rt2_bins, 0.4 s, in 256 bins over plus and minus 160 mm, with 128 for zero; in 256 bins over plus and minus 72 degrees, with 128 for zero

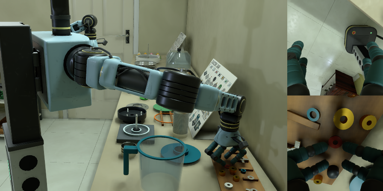R 476 -404 8, 0 0 -100, -98 18 0, 21, tips 19 -19 109, 19 19 109, -19 19 109, -19 -19 109. L 293 387 219, 0 0 -100, 0 -100 0, 112, tips 19 66 131, 19 -66 131, -19 -66 131, -19 66 131. Base. Camera -199 -992 521, 48 82 -31, 87 -50 2

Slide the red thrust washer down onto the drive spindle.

0 128 128 124 128 128 128 207 128 128 128 128 128 128 128 128 128 128 128 128 128 128 128 128 128 128 0 128 128 128 128 128 128 128 128 128 128 128 128 128 128 128
